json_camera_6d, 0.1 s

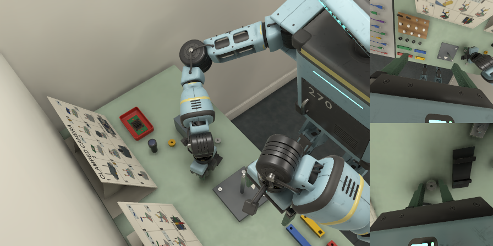R 75 182 1305, 10 56 82, 49 -75 45, 36. L 194 183 825, 9 55 83, -58 -64 50, 110. Base. Camera 1208, -9 -55 -83
{"right": {"position": [0.075, 0.182, 1.305], "rotation": [-0.864, -0.365, 0.347, 0.495, -0.746, 0.446], "gripper": 0.036}, "left": {"position": [0.194, 0.183, 0.825], "rotation": [-0.808, 0.526, -0.263, -0.581, -0.645, 0.497], "gripper": 0.110}, "base": [0.000, 0.000, 0.000]}

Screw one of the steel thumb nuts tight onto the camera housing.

{"right": {"position": [0.075, 0.183, 1.307], "rotation": [-0.864, -0.369, 0.342, 0.494, -0.748, 0.442], "gripper": 0.036}, "left": {"position": [0.194, 0.182, 0.825], "rotation": [-0.808, 0.526, -0.263, -0.581, -0.645, 0.497], "gripper": 0.110}, "base": [0.000, 0.000, 0.000]}
